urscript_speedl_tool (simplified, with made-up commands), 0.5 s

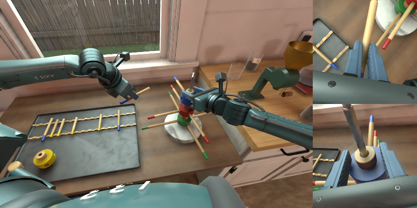R 136 375 445, -42 34 84, 89 0 45, 46. L -88 372 420, 39 85 35, 67 1 -75, 11. Base. Head 21 45. Camera 620, 0 71 71, 100 0 0

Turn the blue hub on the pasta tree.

right: speedl(in_tool([0.001, 0.001, 0.000, 0.76, 0.01, -0.27]), a=5)
right: rq_move(148)
left: speedl(in_tool([0.072, 0.125, 0.066, -0.40, 0.01, 0.64]), a=5)
left: rq_move(255)
set_base([0.000, 0.000, 0.000])
set_head([0.00, 0.00])
